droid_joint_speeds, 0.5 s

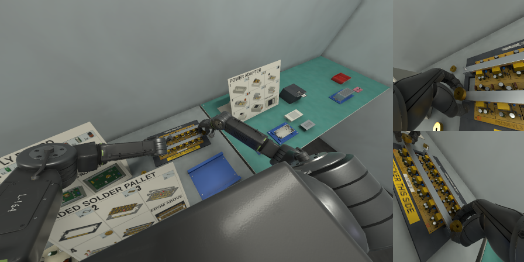R joints 12 39 -27 94 42 -51 -4, 500 -244 847, -2 0 -100, 90 44 -2, 19, tips 10 24 104, 20 55 105, 5 55 105, -8 33 49, -18 34 44. L joints 71 12 -119 86 40 -79 134, 489 60 843, -2 -2 -100, -79 -61 3, 34, tips 12 -16 104, 20 -63 106, 5 -62 105, -8 -34 54, -18 -32 50. Torso joints 840. Base. Camera 120 -30 1499, 52 -23 -83, -40 -92 0

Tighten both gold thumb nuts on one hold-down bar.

[0.00, -0.81, 0.26, -0.06, -1.56, -0.87, 1.52, 0.95, 0.003, 0.002, 0.000, 0.000, 0.002, 0.001, 0.000, 0.000, 0.000, 0.000, 0.002, -0.002, -0.001, 0.002, -0.002, 0.22, -0.52, -0.43, -0.68, 1.28, -0.05, 0.79, 0.59, 0.000, 0.000, 0.000, 0.000, 0.000, 0.000, 0.000, 0.000, 0.000, 0.000, 0.000, 0.002, 0.000, 0.000, 0.000, 0.000, 0.000, 0.000, 0.000]
